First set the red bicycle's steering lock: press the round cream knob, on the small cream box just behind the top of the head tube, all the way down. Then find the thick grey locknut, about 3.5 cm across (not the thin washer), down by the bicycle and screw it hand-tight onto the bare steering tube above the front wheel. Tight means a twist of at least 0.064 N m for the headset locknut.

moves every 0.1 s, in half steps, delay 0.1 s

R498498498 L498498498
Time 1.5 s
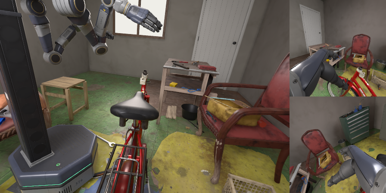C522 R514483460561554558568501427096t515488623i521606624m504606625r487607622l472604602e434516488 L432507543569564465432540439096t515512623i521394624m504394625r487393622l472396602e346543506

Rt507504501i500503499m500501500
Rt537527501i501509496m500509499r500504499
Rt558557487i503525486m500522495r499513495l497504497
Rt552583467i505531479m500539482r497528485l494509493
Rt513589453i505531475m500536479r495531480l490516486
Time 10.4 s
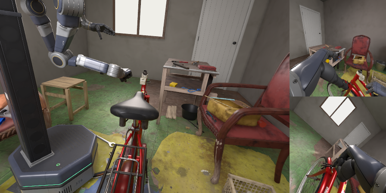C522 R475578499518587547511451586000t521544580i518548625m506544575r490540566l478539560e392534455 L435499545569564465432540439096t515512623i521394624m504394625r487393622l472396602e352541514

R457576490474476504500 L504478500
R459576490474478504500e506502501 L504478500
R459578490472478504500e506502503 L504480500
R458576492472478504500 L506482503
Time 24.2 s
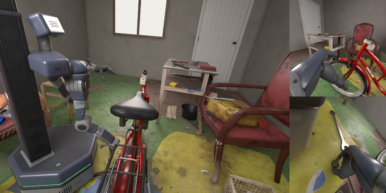C522 R450741493500600500466500594015t515526624i516568625m506544570r490540561l479540555e416634447 L437581546569564465432540439096t515512623i521394624m504394625r487393622l472396602e358628522

Rt502516496m500500497r500500497l500500498
hold
Ri502483495m500500497r500501497l500501498
hold
R500496500m500500497l500501498 L500494498
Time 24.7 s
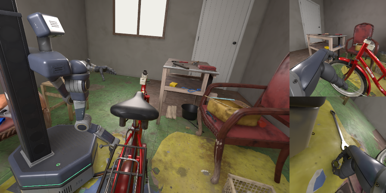C522 R450741493500600500466500594015t515526624i515568625m506544565r490541558l479541553e416634447 L437581546569564465432540439096t515512623i521394624m504394625r487393622l472396602e358628522

R500490500m500501498r500501499e500490500 L500488498e500490502
R500482500e502480502 L500480498e498482500
R500474500e502472502 L498474500e498474498
R500466500m500501499r499501499e500466500 L498468500e500468498
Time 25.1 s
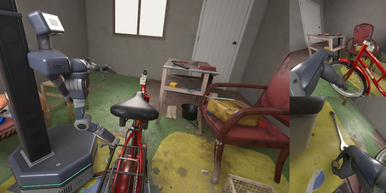C522 R451738492500600500466500594015t515526624i515568625m506545563r490542557l478541551e416632447 L437578545569564465432540439096t515512623i521394624m504394625r487393622l472396602e359625522

R500460500e500462500 L498462500e500462498
R500454500e496460496 L500454498e502458502
R498448500e491460489 L500448498e505454506
R498448500e493460489 L498448500e505454506
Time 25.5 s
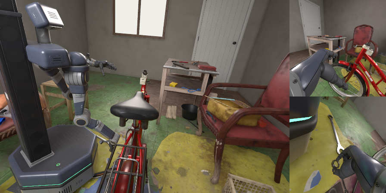C522 R451727493500600500466500594016t515526624i515568625m506546563r490542556l478541551e415622445 L437567545569564465432540439096t515512623i521394624m504394625r487393622l472396602e359615523

R500454498e497460494 L498454500e502456502
R500458498e500460500 L500460498e498460500
R498460500e500460502 L500460498e498460500
R498458502e500460500 L498458500e500460500
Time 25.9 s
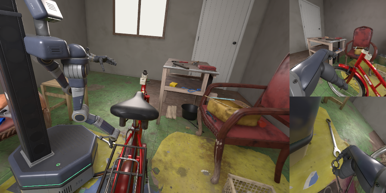C522 R451718492500600500466500594016t515526624i515568625m506546563r490542556l478541551e415613445 L437557545569564465432540439096t515512623i521394624m504394625r487393622l472396602e359605523

R500460500e502460502 L498460500e498460498
R500460498e502460502 L500460498e498460498
R498460500e502458504 L500462498e498460498
R500458500e500458502 L498458498e500460498
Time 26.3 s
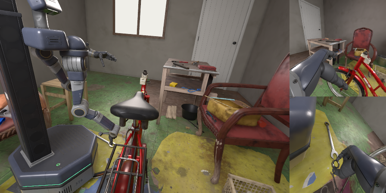C522 R450709493500600500466500594016t515526624i515568625m506546563r490542556l478541551e415604445 L437549546569564465432540439096t515512623i521394624m504394625r487393622l472396602e359596523

R500458500e500460502 L498458498e500460498
R500456500e498460498 L498456500e502458502
R498458500e498460498 L500458500e500460500
R498460498e500460502 L500460498e498460498
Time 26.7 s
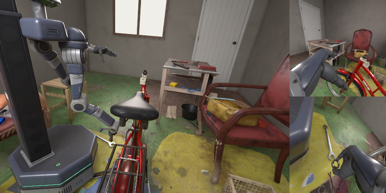C522 R451701493500600500466500594016t515526624i515568625m506546563r490542556l478541551e415597445 L437540546569564465432540439096t515512623i521394624m504394625r487393622l472396602e360590523

R500460498e502458504 L498462498e498462498
R500456500e500460500 L498458498e500460500
R500458500e500460498 L498458498e500460500
R500460500e502460502 L500460498e500460500
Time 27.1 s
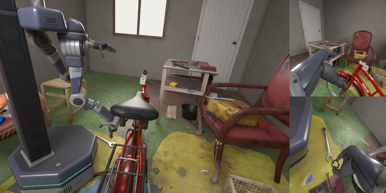C522 R451691493500600500466500594016t515526624i515568625m506546563r490542556l478541551e415586445 L437530545569564465432540439096t515512623i521394624m504394625r487393622l472396602e359578523

R498462500e502460504 L500462500e498462498
R498458500e500460500 L498458500e500460500
R500460498e502460502 L498458498e500460500
R500460498e500460502 L498458498e500460500
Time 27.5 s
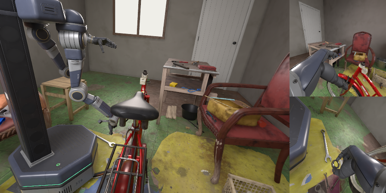C522 R451682492500600500466500594016t515526624i515568625m506546563r490542556l478541551e415577445 L437522546569564465432540439096t515512623i521394624m504394625r487393622l472396602e359570523

R498458500e498460500 L500458498e500460500
R500456500e500460498 L500458500e500460500
R500458500e502460502 L498460498e498460498
R498458500e500460502 L498458498e500460500
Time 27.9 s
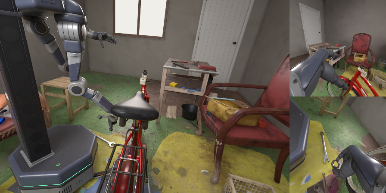C522 R451673493500600500466500594016t515526624i515568625m506546563r490542556l478541551e415568445 L437513546569564465432540439096t515512623i521394624m504394625r487393622l472396602e359561523

R498460500e502460504 L498460498e498460500
R500460498e502460500 L498460500e500460500
R500458500e500460500 L498458500e500460500
R500460500e500460502 L500458498e500460500
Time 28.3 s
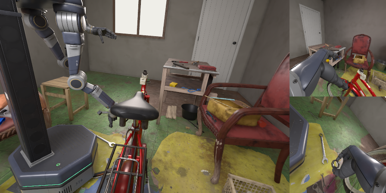C522 R451665493500600500466500594016t515526624i515568625m506546563r490542556l478541551e415561445 L437505546569564465432540439096t515512623i521394624m504394625r487393622l472396602e359554523

R498460500e500460502 L500460498e500460500
R498462498e502460504 L498462498e498462496
R500466498e507458511 L498468498e495464492
R500474500e511462515 L498476498e493470491
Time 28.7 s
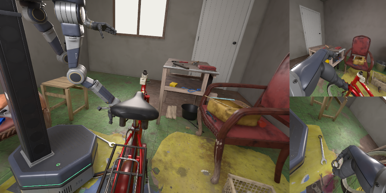C522 R451656492500600500466500594016t515526624i515568625m506546563r490542556l478541551e416550446 L437496546569564465432540439096t515512623i521394624m504394625r487393622l472396602e359543522

R500482500e505476508 L500482498e496480496
R500490500e500490502 L500490500e500490500
hold
L498496498
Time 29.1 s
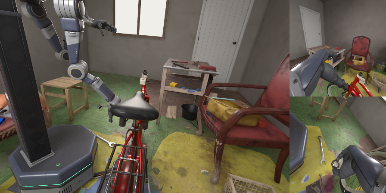C522 R451654493500600500466500594016t515526624i515568625m506546563r490542556l478541551e417547447 L437494546569564465432540439096t515512623i521394624m504394625r487393622l472396602e358541521

hold
hold
hold
R506474503502506500500
R515448507504510500500
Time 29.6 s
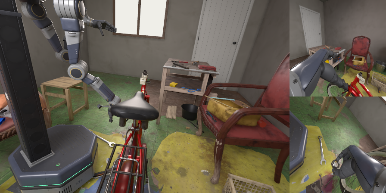C522 R451653493500600500467500594016t515526624i515568625m506546563r490542556l478541551e415547445 L437494546569564465432540439096t515512623i521394624m504394625r487393622l472396602e358541522

R519434512504512502500e471502467
R521432512504514502500e468496493
R519430512504514502500e465494507
R523418514504516502500
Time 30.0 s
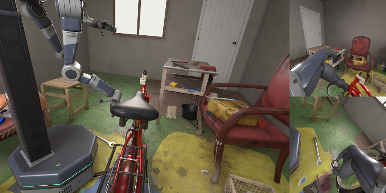C522 R455639495499600503476497597016t515526624i515568625m506546562r490542556l478541551e408547441 L437494545569564465432540439096t515512623i521394624m504394625r487393622l472396602e358541522

R527406514506518503500
R531400513506518503500
R531400515506520503500
R531400517506520503500
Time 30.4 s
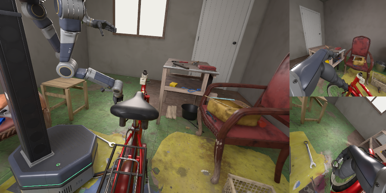C522 R462619499498600507490492599016t515526624i515568625m506546562r490542556l478541551e401544447 L437494546569564465432540439096t515512623i521394624m504394625r487393622l472396602e359541522

R531400517506520505500
R531400517506520504500e502498504
R531400515506520503500e506502499
R531400515506520503500
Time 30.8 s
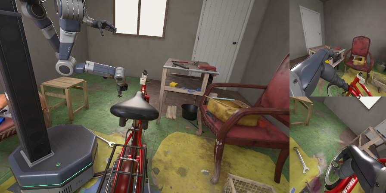C522 R468597503497599512506488599016t515526624i515568625m506546562r490542556l478541551e400543449 L437494546569564465432540439096t515512623i521394624m504394625r487393622l472396602e358541522

R531400517506520503500
R531400517506520503500
R531400517506520503500
R531400515506520503500e524488546
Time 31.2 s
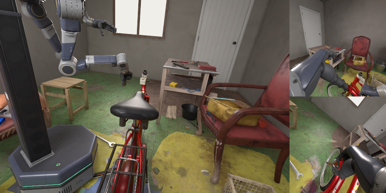C522 R475575507497599516521484597016t515526624i515568625m506546562r490542556l478541551e404543453 L437494546569564465432540439096t515512623i521394624m504394625r487393622l472396602e358541522

R531400515506520503500e525480564
R531400517506520503500e526472572
R535404515506520503500e530466575
R545418508506520503500e540462572
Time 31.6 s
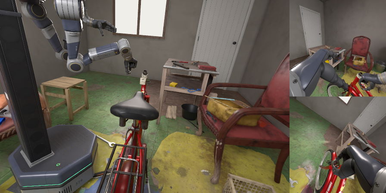C522 R483553511498598521536481591016t515526624i515568625m506546562r490542556l478541551e409537469 L437494546569564465432540439096t515512623i521394624m504394625r487393622l472396602e358541522

R558436503506520503500
R567464496506518503500
R569488488506514503500
R569500486504512500500
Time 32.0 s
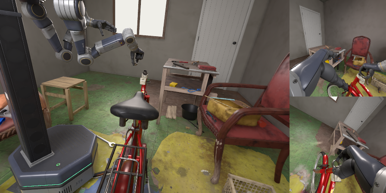C522 R496541511499597525549479585016t515526624i515568625m506546562r490542556l478541551e420531479 L437494546569564465432540439096t515512623i521394624m504394625r487393622l472396602e358541522

R565506486504512500500e545482518
R555508487504510500500
R545506488502508500500
R525502494
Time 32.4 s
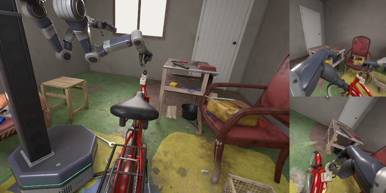C522 R510543508500596528556477580016t515526624i515568625m506546562r490542556l478541551e429528482 L437494546569564465432540439096t515512623i521394624m504394625r487393622l472396602e358541522

hold
hold
hold
hold
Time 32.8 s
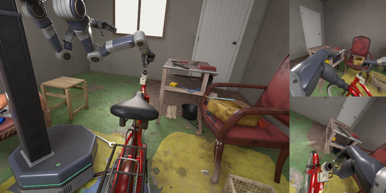C522 R512543508500596527556477579016t515526624i515568625m506546562r490542556l478541551e430528482 L437494545569564465432540439096t515512623i521394624m504394625r487393622l472396602e358541522

hold
hold
R498498498
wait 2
R498520504
R497540512
R497540512
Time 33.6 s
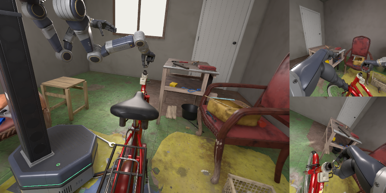C522 R512546509500596527556477579016t515526624i515568625m506546562r490542556l478541551e428530480 L437494545569564465432540439096t515512623i521394624m504394625r487393622l472396602e358541522

R497526508
R498516504
R500510502
hold
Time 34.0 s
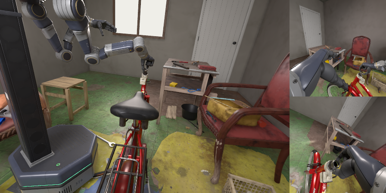C522 R512552510500596528556477579016t515526624i515568625m506546562r490542556l478541551e427531479 L437494545569564465432540439096t515512623i521394624m504394625r487393622l472396602e358541522

L498500500
Rt503517496i502484496r500501499l500501500
hold
hold
R498502500500514504500e483494509
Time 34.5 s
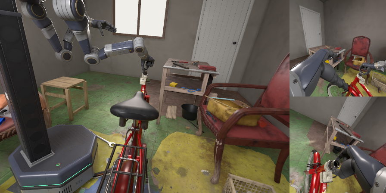C522 R512552510500596528556477579016t515526624i515567625m506546562r490543556l478542551e427531479 L437494546569564465432540439096t515512623i521394624m504394625r487393622l472396602e358541522

R496502500501530508500
R496502500501536510500
R498502500499536512500
R498502500499536512500
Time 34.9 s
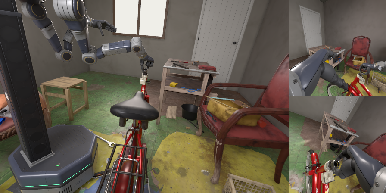C522 R512552510501596528573480565015t515526624i515568625m506546562r490543556l478542551e420529481 L437494546569564465432540439096t515512623i521394624m504394625r487393622l472396602e358541522

R498502502499536510500
R498502502499536510500e470478520
R498502500499534510500
R498502500501534510500
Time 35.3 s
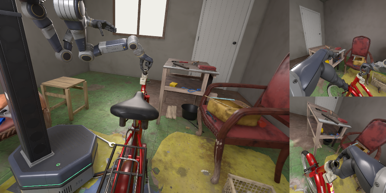C522 R511552510500596528588486546016t515526624i515568625m506546562r490543556l478542551e416526483 L437494546569564465432540439096t515512623i521394624m504394625r487393622l472396602e358541522

R498502500499534510500
R498496500499522506500
R498492498
R498492498
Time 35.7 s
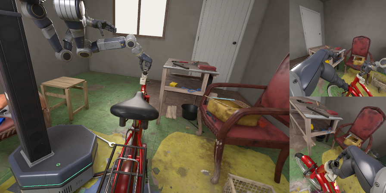C522 R511552510500596528596492526016t515526624i515568625m506546562r490543556l478542551e411522487 L437494546569564465432540439096t515512623i521394624m504394625r487393622l472396602e358541522

R498492498500500500500
Rt502515496i502485496
Rt502514496
Rt502513497i502486496
Rt502512497
Ri502487497
hold
R498496498t501509498i501490498
R498498500t500503499i500497499
R498500500t500499500i500501500
R496502498t500498500i500502500
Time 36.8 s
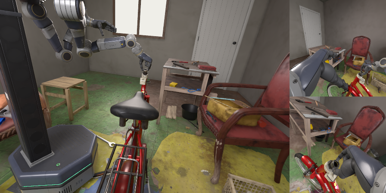C522 R511551510500596528596492526017t514525624i514569626m506546562r490543556l478542551e411522487 L437494546569564465432540439096t515512623i521394624m504394625r487393622l472396602e358541522

R494500497t500497500i500503500
R492500497t500496500i500504500
R490502495t501490500i501510499m500499505r500498504l501498503
R489502493i501509499m500499506r500499504l500499503
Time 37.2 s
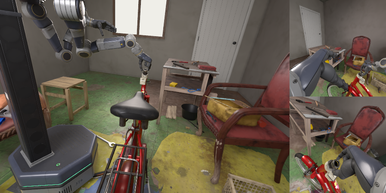C522 R511552510500596528596492526022t514523624i514573626m506546562r490543556l478542551e410522487 L437494546569564465432540439096t515512623i521394624m504394625r487393622l472396602e358541522

R489502491i501508499r500498507l500499504
R488504477i500501500m500500506r500500504l500499502e490504495
R485508463i500498500m500500505r500500504l501498504
R471508467i500495501m500499505r500500502l501499504
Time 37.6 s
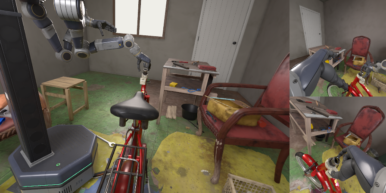C522 R508553507501596528596492526035t515514624i515584625m506544570r490541562l478540555e408524484 L437494546569564465432540439096t515512623i521394624m504394625r487393622l472396602e358541522

R457504482r500500502l501499504
R455498506i501494500r500500502
R462492527i501495500r500500501
R482488543r500499501
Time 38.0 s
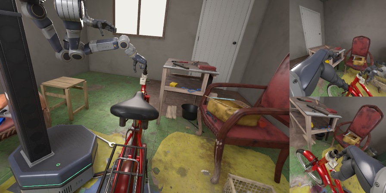C522 R501554504501596528596492525032t515514624i514579626m506543574r490541565l479539559e401526481 L437494545569564465432540439096t515512623i521394624m504394625r487393622l472396602e358541522

R506486545
R527490532i500502500e527478530
R541494516
R543502490i499506500
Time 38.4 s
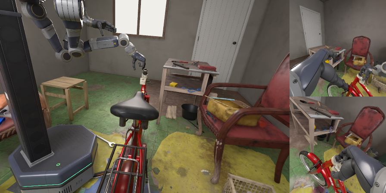C522 R502551513500596528596492526030t515514624i516575625m506543574r490540566l479539560e404521486 L437494546569564465432540439096t515512623i521394624m504394625r487393622l472396602e358541522

R537508469
R518512453i498504500
R494512451i498499500
R471508463i499497500
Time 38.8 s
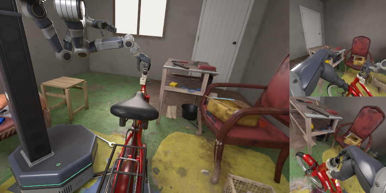C522 R508553508500596528596492526034t515514624i515583625m506543574r490540566l479539560e408523486 L437494546569564465432540439096t515512623i521394624m504394625r487393622l472396602e358541522

R455504482i500496500
R455498506i501495500e457494490
R464492527i501495500
R482488543
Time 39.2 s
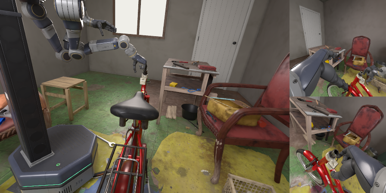C522 R500553504501596528596492525032t515514624i514579625m506543574r490540566l479539560e399524481 L437494545569564465432540439096t515512623i521394624m504394625r487393622l472396602e358541522

R504486547
R527490530i501502500
R543494514
R545502490i500505500
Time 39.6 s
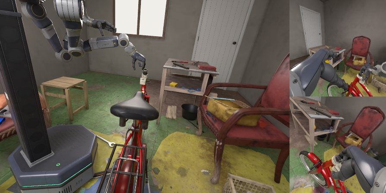C522 R501551513500596528596492526030t515514624i515575625m506543574r490540566l479539560e401521485 L437494546569564465432540439096t515512623i521394624m504394625r487393622l472396602e358541522

R537508469i500505500
R518512451i499504500
R494512449
R471508463i499497500e475512484
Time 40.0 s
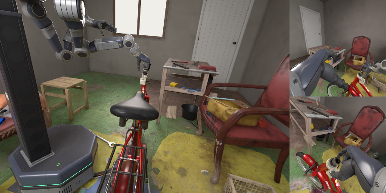C522 R508553508500596528596492526034t515514624i516583625m506543574r490540566l479539560e408523486 L437494546569564465432540439096t515512623i521394624m504394625r487393622l472396602e358541522

R457504482i499495500
R455498506
R462492527i500494500
R482488543i501497500
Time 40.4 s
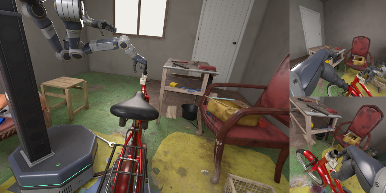C522 R501554504501596528596492525033t515514624i514580625m506543574r490540566l479539560e401525482 L437494545569564465432540439096t515512623i521394624m504394625r487393622l472396602e359541522

R506486547
R527490530i501501500
R541494514i501504501
R545502490i500506501
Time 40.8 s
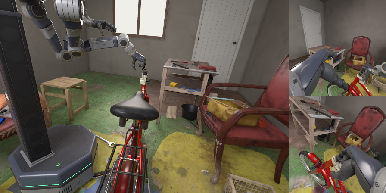C522 R501552513500596528596492526030t515514624i516574625m506543574r490540566l479539560e401521485 L437494546569564465432540439096t515512623i521394624m504394625r487393622l472396602e358541522

R537508469i499506501e538502507
R518512453i498504500
R494512449
R471508463i499497499
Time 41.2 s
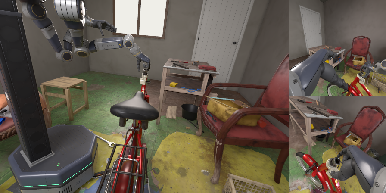C522 R508553507500596528596492526034t515514624i515584626m506543574r490540566l479539560e407523485 L437494546569564465432540439096t515512623i521394624m504394625r487393622l472396602e358541522

R457504482i500496499
R455498506i500495499
R462492527i501496500
R482488543
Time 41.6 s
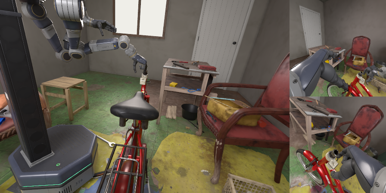C522 R501554504501596528596492525033t515514624i514580625m506543574r490540566l479539560e401525482 L437494545569564465432540439096t515512623i521394624m504394625r487393622l472396602e358541522

R506486547
R527490530e527478530
R543494514i500504501
R545502490
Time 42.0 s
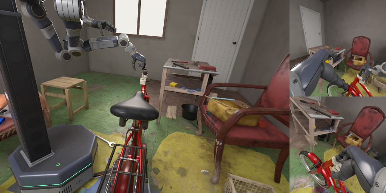C522 R501552513500596528596492526030t515514624i516575625m506543574r490540566l479539560e401521485 L437494546569564465432540439096t515512623i521394624m504394625r487393622l472396602e358541522

R537508469i499505500
R516512453i499503500
R494514449i499499500
R471508463i499497500
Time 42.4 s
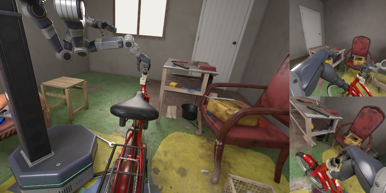C522 R508553509500596528596492526034t515514624i515583626m506543574r490540566l479539560e408522486 L437494546569564465432540439096t515512623i521394624m504394625r487393622l472396602e358541522

R457504482i500496500
R455498506i500495499
R464492527i501495500e464482501
R482486543i502497500e483476515
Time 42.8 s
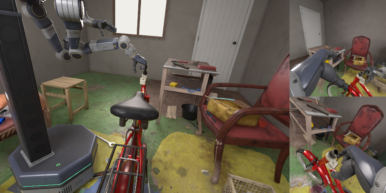C522 R501554504501596528596492525033t515514624i514580625m506543574r490540566l479539560e401524482 L437494545569564465432540439096t515512623i521394624m504394625r487393622l472396602e359541522

R504486545
R529490531
R543494514i500504500
R543502490i499505500
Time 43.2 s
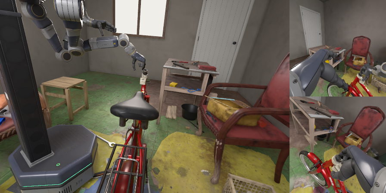C522 R502552513500596528596492526030t515514624i516574625m506543574r490540566l479539560e403520487 L437494546569564465432540439096t515512623i521394624m504394625r487393622l472396602e358541522

R536506473i499506500
R523506472i498504500
hold
Ri499499500
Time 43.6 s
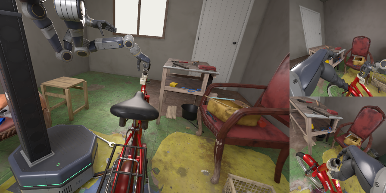C522 R509553510500596528596492526033t515514624i515582625m506543574r490540566l479539560e408521487 L437494546569564465432540439096t515512623i521394624m504394625r487393622l472396602e358541522

Ri499498500
R500500498
Ri500497500
R499500494
